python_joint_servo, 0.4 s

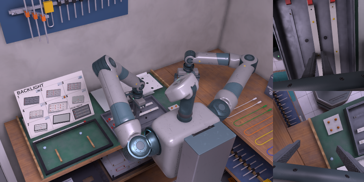R joints 114 69 -112 120 -82 86 -101, 489 -395 127, 0 0 -100, 49 87 0, 128. L joints 120 -2 -135 105 -62 43 173, 517 -35 39, 0 0 -100, 100 0 0, 17. Torso joints 647. Base. Camera -651 701 1393, 65 -41 -64, -51 -86 2
right.servo_j([1.988, 1.200, -1.950, 2.098, -1.439, 1.508, -1.762])
right.gripper.move(0.128)
left.servo_j([2.095, -0.037, -2.354, 1.835, -1.090, 0.749, 3.013])
left.gripper.move(0.017)
torso.move(0.647)
base.move(0.000, 0.000, 0.000)

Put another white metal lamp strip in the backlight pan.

right.servo_j([1.990, 1.200, -1.949, 2.098, -1.438, 1.509, -1.763])
left.servo_j([2.092, -0.052, -2.377, 1.831, -1.081, 0.723, 3.013])
left.gripper.move(0.000)
torso.move(0.646)
